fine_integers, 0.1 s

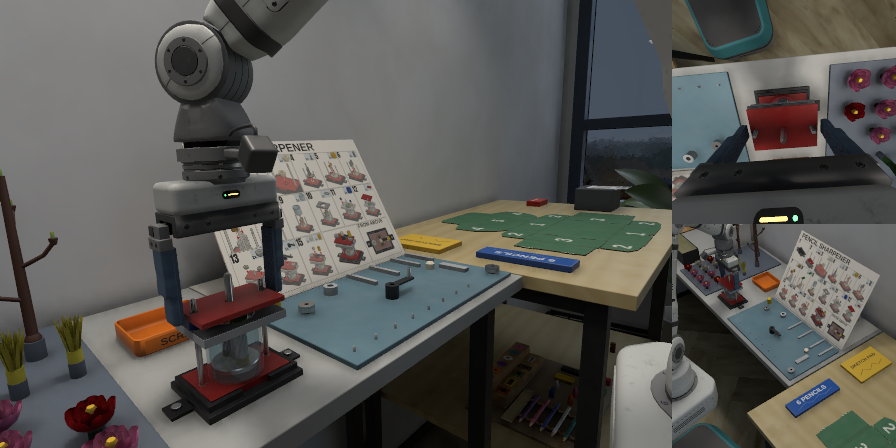R 507 206 101, 1 0 -100, 18 98 0, 102. Camera 184 458 245, 57 -80 -19, -82 -58 -5
50734,20646,10052,2800,31227,16,10204

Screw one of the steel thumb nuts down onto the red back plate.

50736,20649,10688,2801,31212,16,10804
